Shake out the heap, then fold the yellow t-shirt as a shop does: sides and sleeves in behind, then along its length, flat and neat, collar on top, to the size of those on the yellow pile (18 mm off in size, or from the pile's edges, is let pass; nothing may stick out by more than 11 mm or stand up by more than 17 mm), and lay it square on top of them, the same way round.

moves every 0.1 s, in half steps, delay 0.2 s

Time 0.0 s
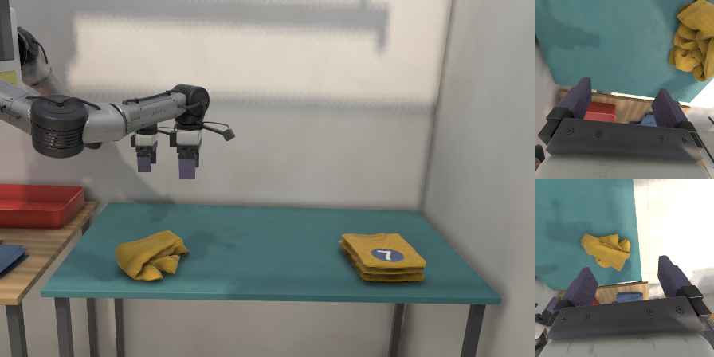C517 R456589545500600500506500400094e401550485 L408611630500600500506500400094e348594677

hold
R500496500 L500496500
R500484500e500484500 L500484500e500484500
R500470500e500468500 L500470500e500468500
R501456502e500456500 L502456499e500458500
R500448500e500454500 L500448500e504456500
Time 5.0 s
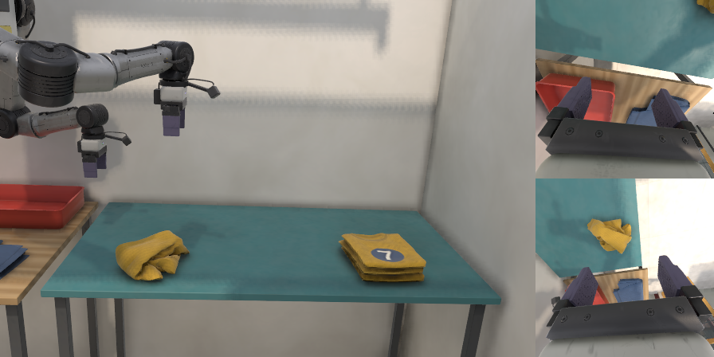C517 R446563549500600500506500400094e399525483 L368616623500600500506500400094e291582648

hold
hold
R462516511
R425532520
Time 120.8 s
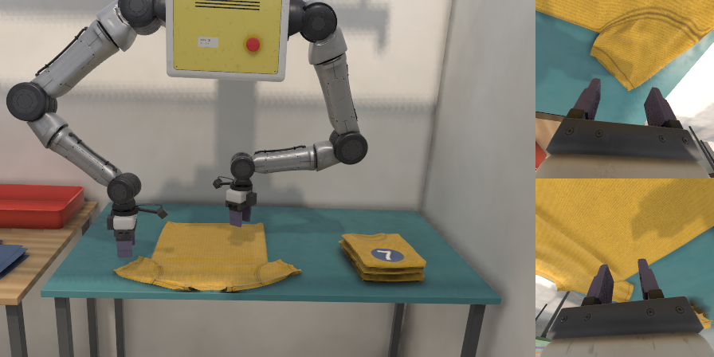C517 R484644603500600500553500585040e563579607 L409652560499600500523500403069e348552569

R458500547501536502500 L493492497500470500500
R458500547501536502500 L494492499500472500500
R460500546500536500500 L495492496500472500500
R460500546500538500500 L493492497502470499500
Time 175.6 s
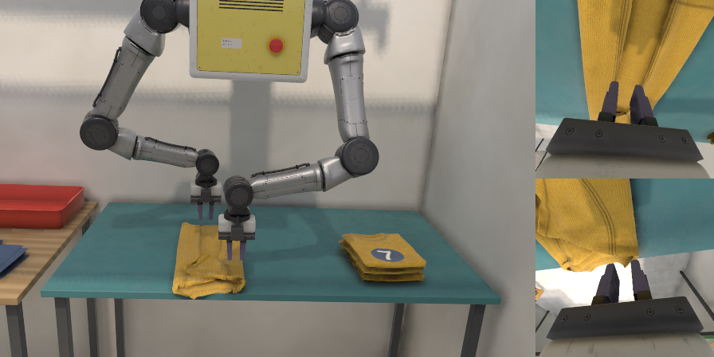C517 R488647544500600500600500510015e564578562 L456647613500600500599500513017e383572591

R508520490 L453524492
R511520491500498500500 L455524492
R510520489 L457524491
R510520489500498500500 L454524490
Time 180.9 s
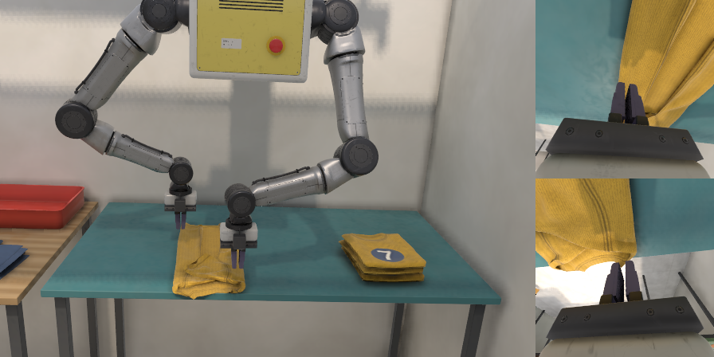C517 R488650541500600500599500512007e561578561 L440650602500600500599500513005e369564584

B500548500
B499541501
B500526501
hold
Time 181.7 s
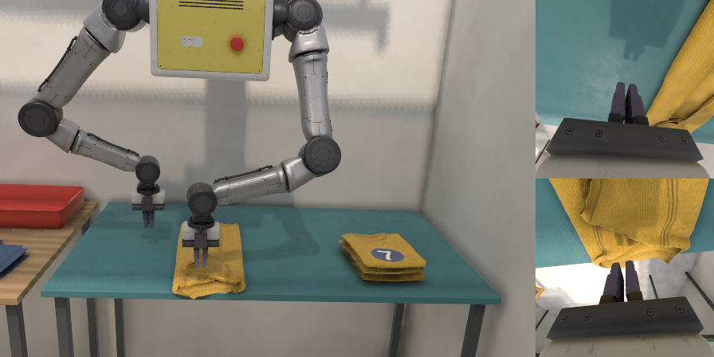C517 R466650539500600500599500513007e540578560 L417650600500600500599500513005e348564582

hold
hold
hold
hold
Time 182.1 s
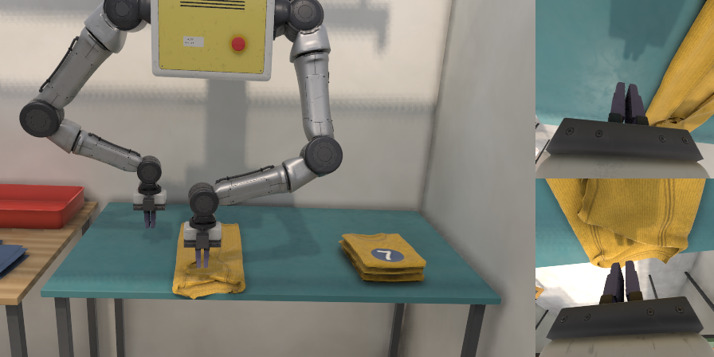C517 R466650540500600500599500513007e540578560 L417650600500600500599500513005e348564582

hold
R510494536500486500540 L506496513500514500540
R522488571500474500500 L511490526500528500540
R529486593502468499500e539514568 L517488539500536500540
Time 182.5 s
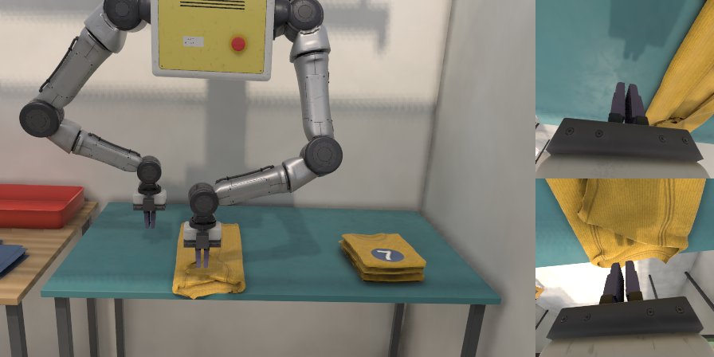C517 R466650540500600500599500513007e542578562 L417650600500600500599500512005e348564583

R527486587500468500500e537512571 L515490536500536500538
R523486584500468500500e534508571 L512490530500534500500
R525486588500468500500e532504572 L513490532500534500500
R525486588500466500500e530500573 L515490533500534500500
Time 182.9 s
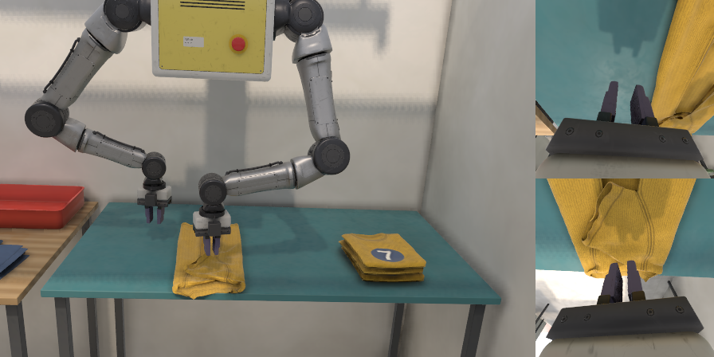C517 R471647558500600500593500536021e550580576 L419648607500600500599500487032e349565591

R526486585500466500500e530498573 L515490533500536500500
R526486585500468500500e528496572 L514488534500536500500
R524486586500468500500e529492574 L513488532500534500500
R525484588500468500500e527488575 L513488532500534500500
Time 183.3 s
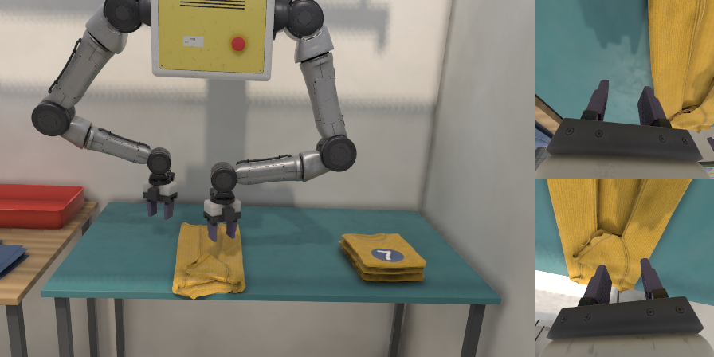C517 R477643578500600500580500560047e556580591 L423645615500600500591500459047e350565599

R523486584502468499500e523484573 L514490531498534501500
R516494579502468499500e516484568 L513496532499534498500
R507504573501468502500e506486564 L512502528501532497500
R501508570499468503500 L508504525501530497500
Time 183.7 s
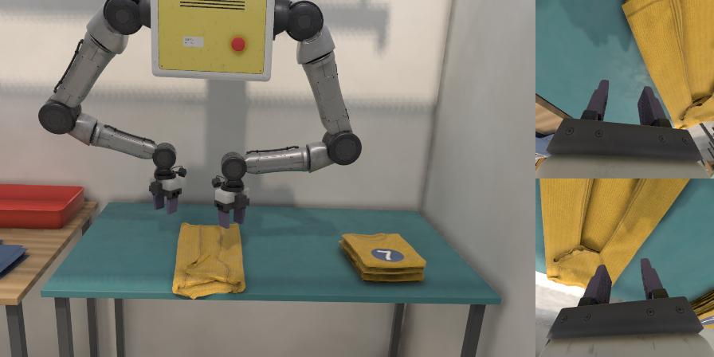C517 R482641594500600500566500575047e561577607 L426643621500600500580500440047e352565607

R503506571501468502500 L511502526501530497500
R502506572502466503500 L511502526502530496500
R502506572502466503500 L510504524502530499500
R502506569499468503500 L510504524502532499500
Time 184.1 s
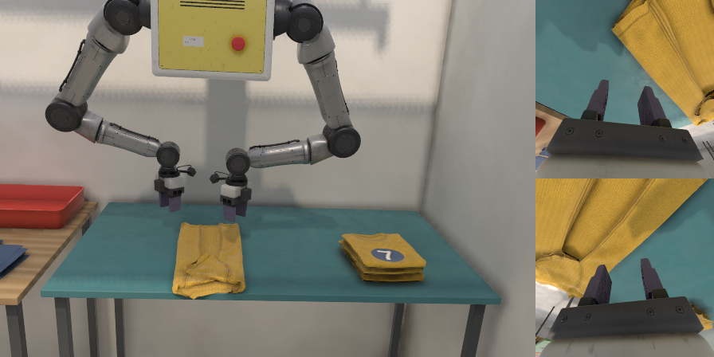C517 R482642611498600501543500590047e562574619 L428644627503600501562499422047e354564613

R503506571499468503500 L512502528501532497500
R503508571501468502500e496476559 L511504526501530497500
R502508569502468503500 L510504527502530496500
R501506570502466503500 L511504526502530496500
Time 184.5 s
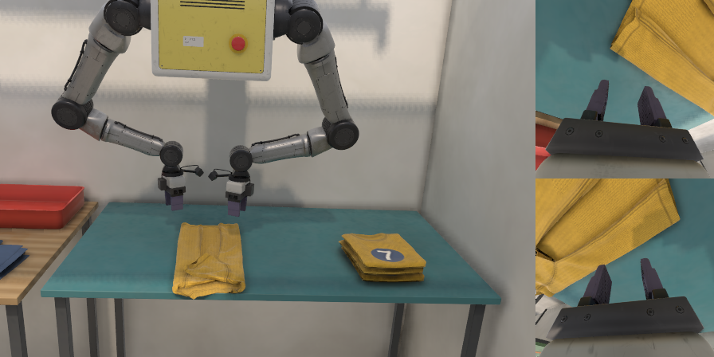C517 R483644626496600500520501598047e562569631 L430645633504600501542499409047e356563620

R501506570501466502500 L511502526502530499500
R502506572501468502500 L513502525501530497500e513490537
R503506566499470503500 L510502524501530497500
R502502541499480503500 L503502517502518499500
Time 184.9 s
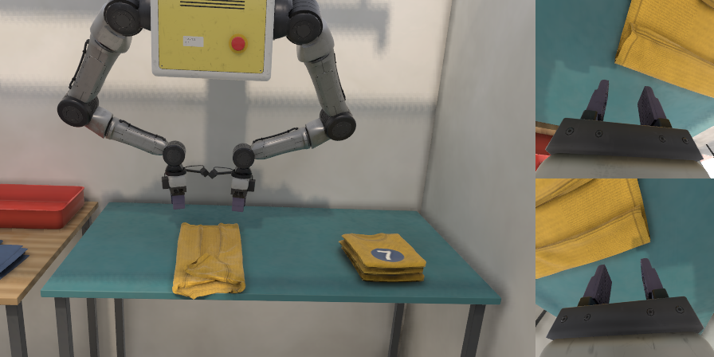C517 R483645641494600500496500600047e560564642 L433646638506600501521500402047e358562626

hold
hold
hold
R493520500498500497487 L508518502497500502486
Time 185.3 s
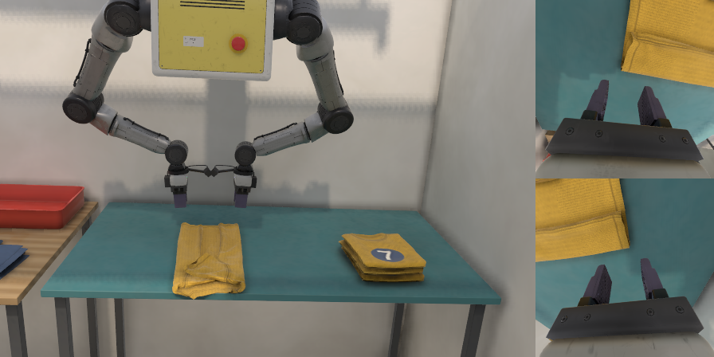C517 R484646646493600499487500599047e560562645 L433646640507600501513500401047e359561629

R485540498496500493500 L516538500491500505500
R482548497493500493500 L521548499490500506500
R483546499493500493500 L519546500491500505500
R483548499493500493500 L520546502493500504500
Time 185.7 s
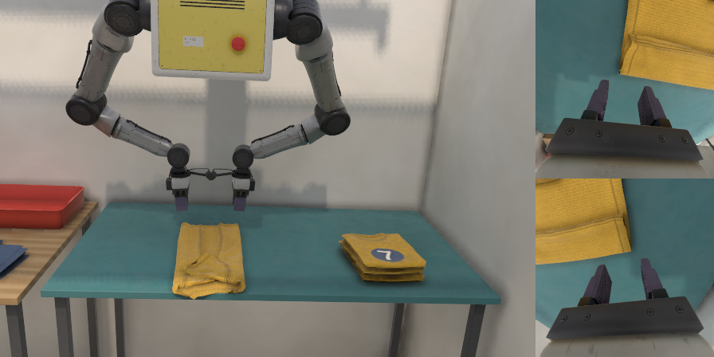C517 R481651646496600497487502599045e554565645 L435651640505600497513497401045e365564630

R482546497493500493500 L517544501493500504500
R489534497 L512534500495500503500
R496520500499500498500 L503520501
R500514500 L500514500
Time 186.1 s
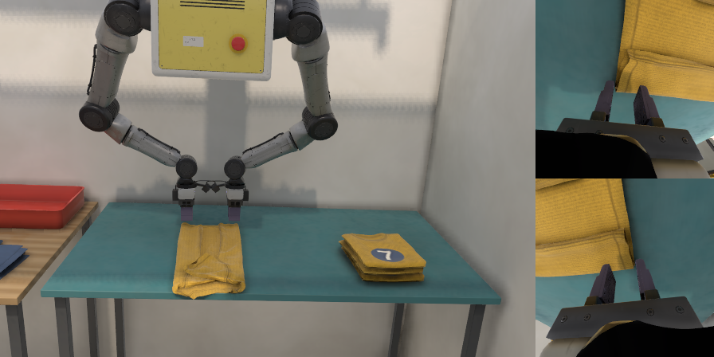C517 R478661646501600492487508599034e544569643 L439661640501600492513492401033e374568630

R500514500 L499514498
R500514500 L500514500
R500514500 L500514500
R500514500 L500514500
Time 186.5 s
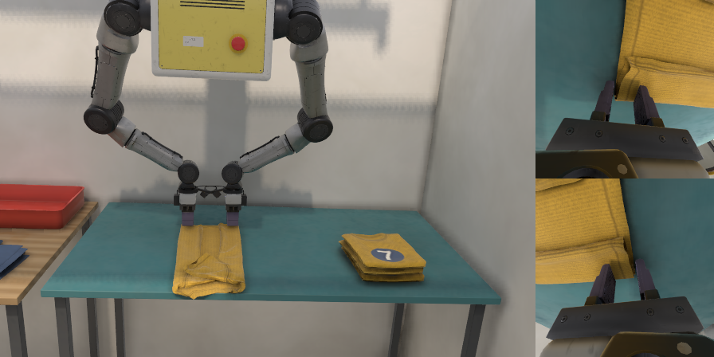C517 R478664646501600492487509599034e543570643 L439664640501600491513491401033e375569630

R500514500 L500514500
hold
R500504500 L500504500
Re499498506
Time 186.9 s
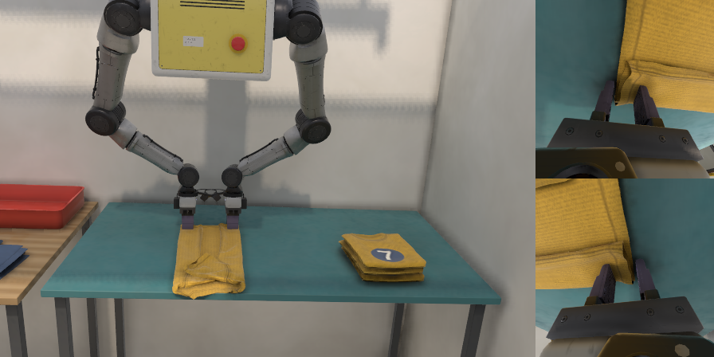C517 R478667646501600492487509599034e541571642 L439667640501600491513491401033e377570629

hold
hold
R502502499
R502502499500500500466 L500502500500500500467
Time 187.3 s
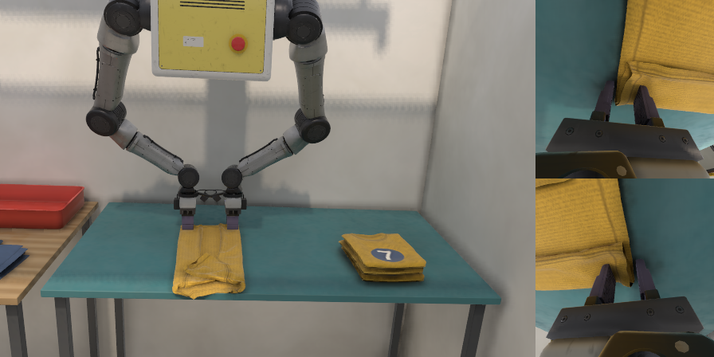C517 R478667646501600491487509599034e541570643 L439667640501600491513491401033e377570629

hold
hold
hold
hold
hold
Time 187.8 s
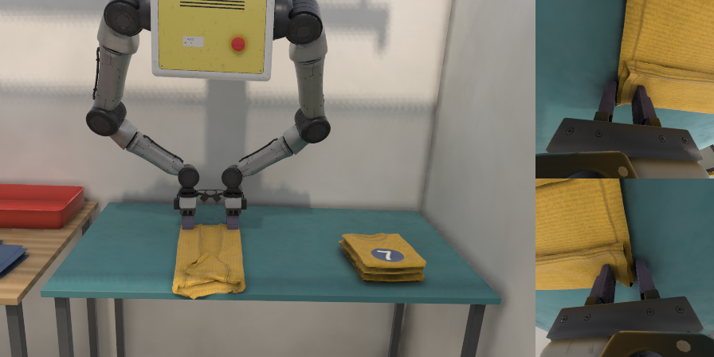C517 R478667645501600491487509599027e541570643 L440667640501600491513491401019e377570629

hold
hold
R501504502
hold
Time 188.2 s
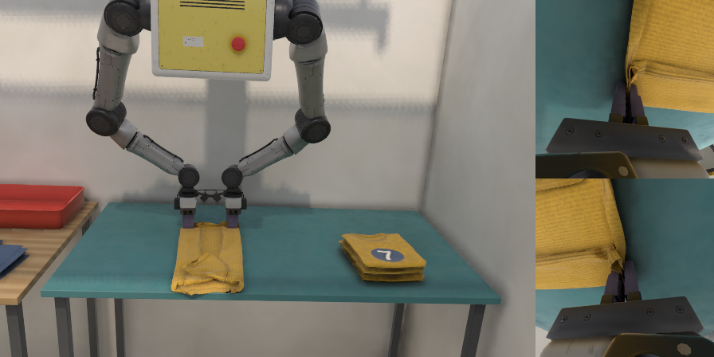C517 R478667645501600491487509599005e541570643 L440667640502600491513491401004e377570629

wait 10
R500482500504500500500 L497482499504498502500
R502462499507500500500 L496462498507498503500
R501450494508500502500 L499450494508500502500e473484505
R501450490508500502500 L502450492507500500500e475484506
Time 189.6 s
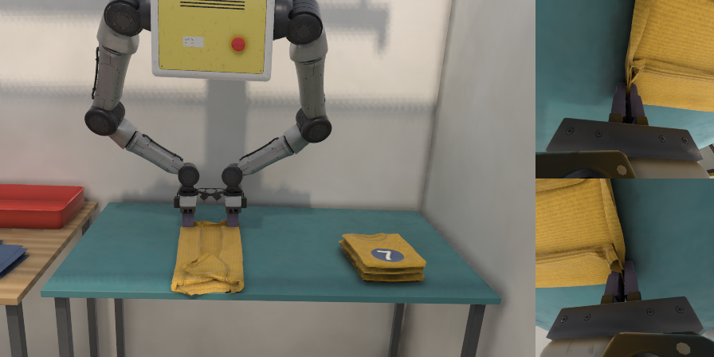C517 R478663645501600494487506599005e544569643 L439663640500600493514493401004e374569629

R502450485507500500500 L502450487507500500500
R501450483507500500500 L503452482508500502500
R504452479507500500500 L503452477508500502500
R504454476508500502500 L503454475507500500500
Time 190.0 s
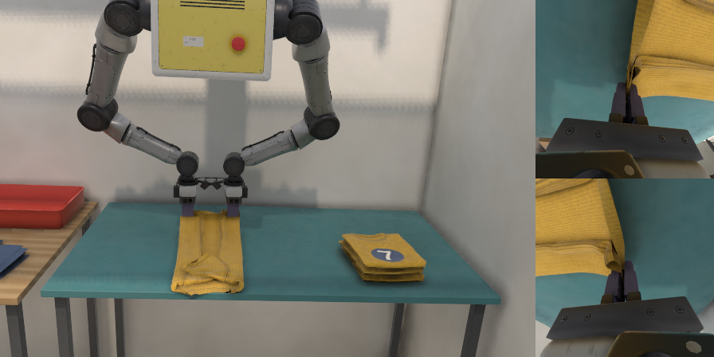C517 R478652642500600499487501599005e550567644 L440652637500600499514499401004e369566629

R504456472508500502500 L502454473507500500500
R501456467507500500500 L503456467507500500500
R504458465509500499500e514498496 L504458465508500502500
R503458463507500500500 L503460463508500502500
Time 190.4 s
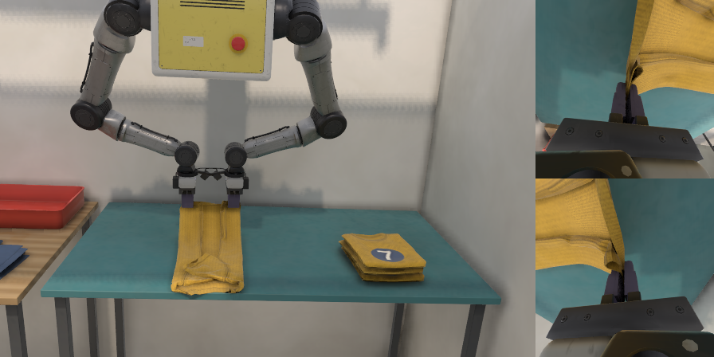C517 R479641636499600506487494599005e555566642 L440641630500600506514506401004e365566627

R504462460507500500500 L505460459507500503500
R503464456507500500500 L504462457506500501500
R506466452507502500500 L505466455507502500500e499506487
R506468452507502500500 L506468452508500502500e502508485
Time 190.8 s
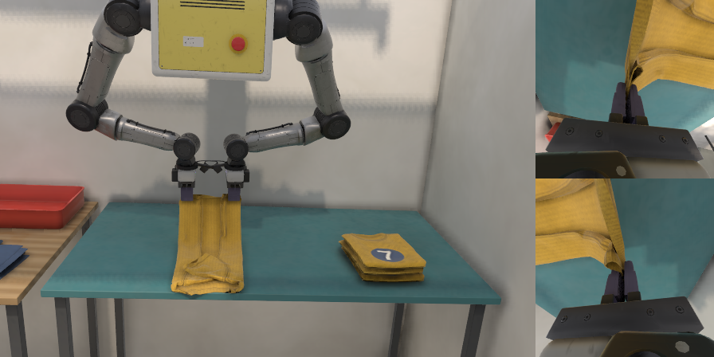C517 R479634628499599510487489599005e557566640 L441633623498600510513510401004e363567623

R505470450508500502500 L506470449508500502500e506512480
R505472447508500502500 L507472446507500500500
R506476445507500500500 L504476446507500500500
R506478445507500500500 L506478445508500502500
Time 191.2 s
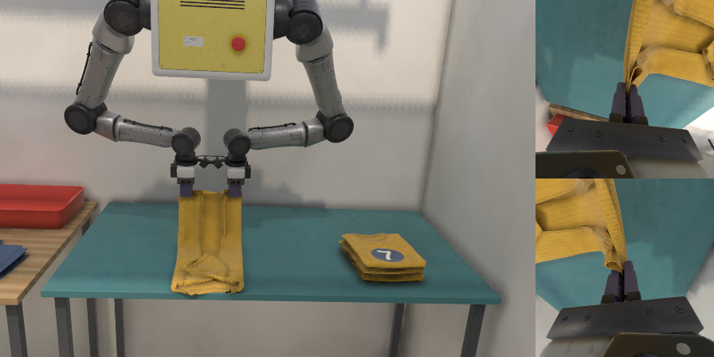C517 R481626616498599517488483598005e558569635 L443626611498599516513516402004e364569619

R505482443507500500500 L508480444508502502500
R506484440507500500500e491518470 L508482444508500502500
R506486440509500499500e488518470 L504486441507500500500
R506488440510500501500e491518466 L506490440507500500500
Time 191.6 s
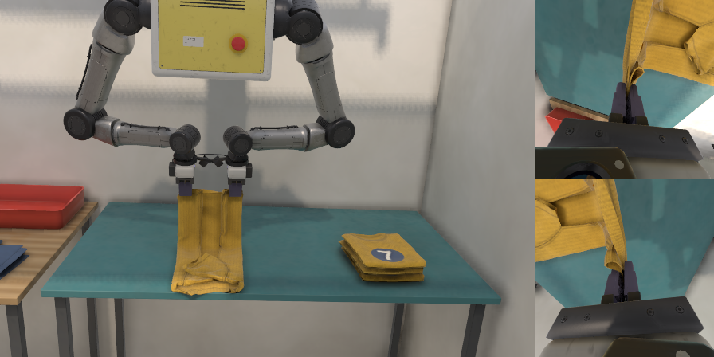C517 R482623605498598521488479597005e558572629 L444623601497598521512521403004e367573612

R507494439508500502500 L507494439508500502500
R508496441507500500500 L507496439508500502500e524518467
R507500442507500500500 L506498440507500500500
R504502441507500500500e497516445 L505502443507500500500
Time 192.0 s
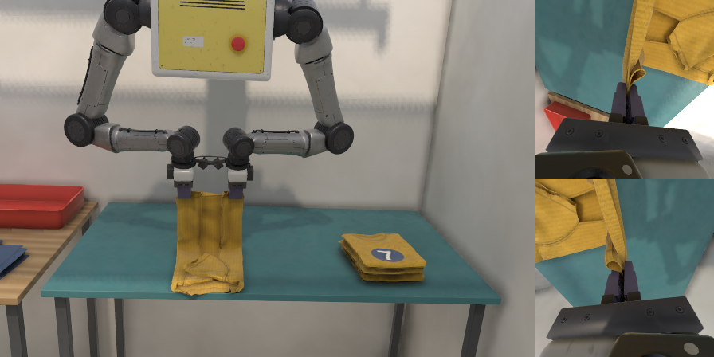C517 R484621593497596527488473596004e556576621 L445621588496596527512527404004e371576605

R506506440507500500500e510514424 L507506442508500502500e512514439
R507508439508500502500e520510410 L508508441508500502500e503510416
R508512441508500502500e521504408 L506512440507500500500e496504406
R505514443508500502500e513502422 L505514443507502500500e497498411
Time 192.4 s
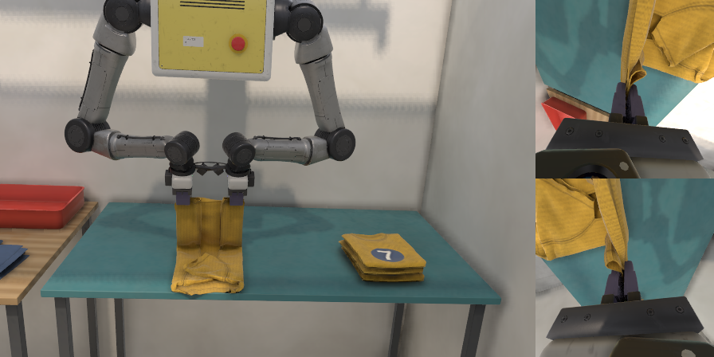C517 R485622579496594533489467594004e557579606 L447622574495595532512533406004e373579592

R504518446507500500500e507500430 L505516447508502502500e501494417
R505520447507500500500e505496436 L505520447508500502500e506494429
R506524449508500502500e501498448 L506524449509500499500e511496449
R506526452508500502500 L506526452509500499500
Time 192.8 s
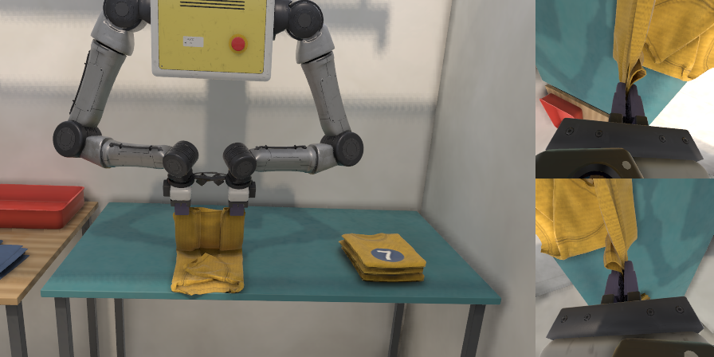C517 R486626567496592538489462592004e559579591 L448626562495593538511538408004e374578575

R503528456507500500500 L505528455507500500500
R503530456507500500500 L503530456507500500500
R505534459508500502500 L503532458507500500500
R507536461507500500500 L505536462508500502500
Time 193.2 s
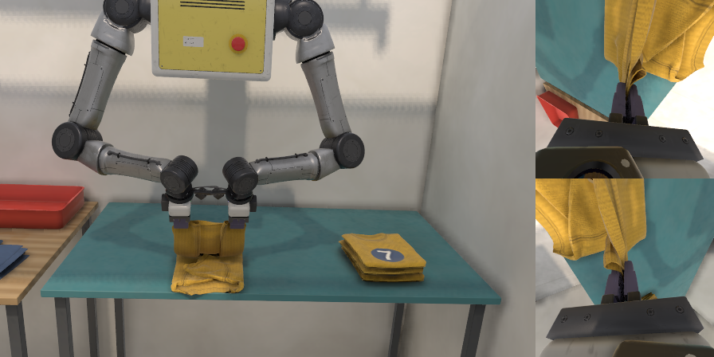C517 R487632559495590543489457590004e557579583 L449631554495590542511543410004e377578567

R504538465507500500500 L504538465508502502500
R503540467507500500500 L502540466506502501500
R503542470507500500500 L503542470507500500500
R501540476506500501500e476504484 L504540476507500500500e530504488
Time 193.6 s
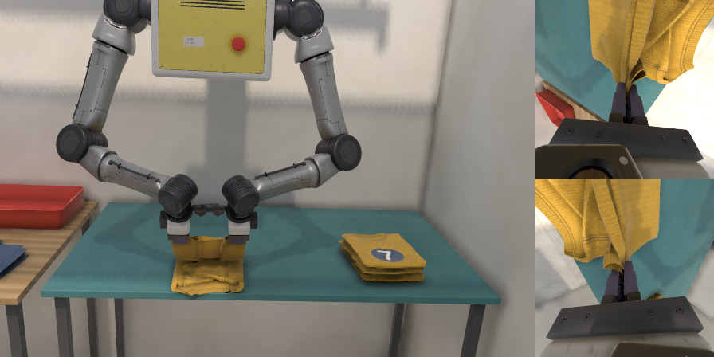C517 R488640551495588548490452587004e553579577 L449639546494588547510548413004e383579562

R502526485e484504493 L502524485
hold
R500500500500500500500
hold
